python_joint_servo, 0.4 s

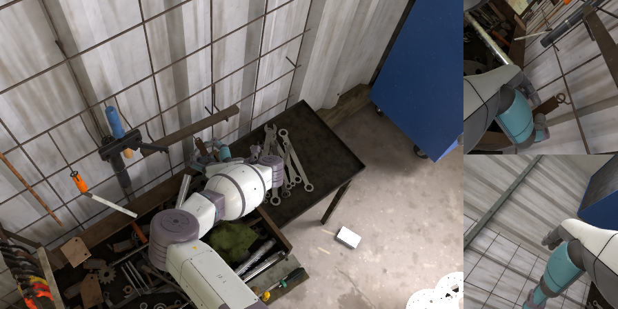R joints 86 38 -25 138 -140 67 -53, 645 -29 713, 32 95 -1, 95 -32 -3, 119, tips 21 -14 152, 30 130 154, 6 130 155. L joints 93 50 -93 83 13 -107 -139, 776 573 143, 70 68 -19, 71 -67 23, 9, tips 24 -37 134, 26 -76 135, 9 -56 79. Torso joints 356. Camera 60 396 1495, 46 5 -89, 16 -99 3
right.servo_j([1.506, 0.666, -0.432, 2.410, -2.450, 1.178, -0.922])
right.gripper.move(0.119)
right.move_thumb(0.021, -0.014, 0.152)
right.move_index(0.030, 0.130, 0.154)
right.move_middle(0.006, 0.130, 0.155)
left.servo_j([1.624, 0.867, -1.630, 1.456, 0.222, -1.874, -2.434])
left.gripper.move(0.009)
left.move_thumb(0.024, -0.037, 0.134)
left.move_index(0.026, -0.076, 0.135)
left.move_middle(0.009, -0.056, 0.079)
torso.move(0.356)

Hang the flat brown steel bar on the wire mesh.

left.servo_j([1.621, 0.858, -1.621, 1.405, 0.215, -1.817, -2.423])
left.gripper.move(0.000)
left.move_thumb(0.025, -0.051, 0.128)
left.move_index(0.029, -0.063, 0.129)
